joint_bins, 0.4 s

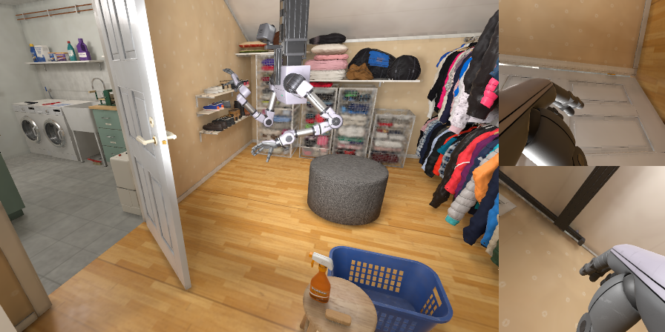R joints 8 2 130 -88 -34 68, 453 -346 1269, 79 -62 2, -10 -9 99, 96, tips 15 -12 123, 26 104 125, 5 107 125, -16 106 122, -40 103 103. L joints -49 22 129 10 -15 -47, 305 325 803, 64 34 -69, -60 78 -17, 96, tips 15 12 123, 26 -105 124, 5 -106 125, -16 -106 122, -40 -102 103. Torso joints 665. Base. Camera 641 1798 1394, -16 -90 -40, -98 18 -2

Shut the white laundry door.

128 128 128 128 128 128 255 128 128 128 128 128 128 128 128 128 128 128 128 128 128 128 128 128 128 128 128 128 255 128 128 128 128 128 128 128 128 128 128 128 128 128 128 128 128 151 104 147
